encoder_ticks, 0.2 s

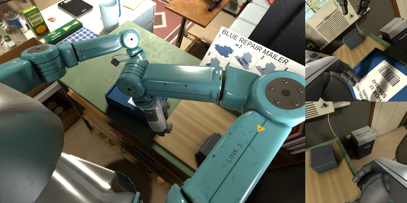R joints 115 29 -107 126 102 -100 -93, 366 -197 212, 59 -29 -76, -80 -34 -49, 47, tips 15 16 124, 21 78 125, 4 77 125. L joints 79 -3 -74 41 103 -72 -64, 520 -74 102, -7 -1 -100, 20 98 -2, 42, tips 15 -19 124, 21 -75 126, 4 -75 125. Torso joints 335. Base. Camera 108 -182 720, 50 9 -86, 32 -94 9
3358,2374,828,3487,3206,910,994,47,15,16,124,21,78,125,4,77,125,2950,2013,1202,2520,3215,1223,1316,42,15,-19,124,21,-75,126,4,-75,125,335,0,0,2048

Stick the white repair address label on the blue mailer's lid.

3357,2374,827,3486,3204,911,993,47,15,16,124,21,78,125,4,78,125,2925,2100,1180,2714,3198,1262,1420,41,14,-19,124,21,-75,126,5,-76,125,335,0,0,2048
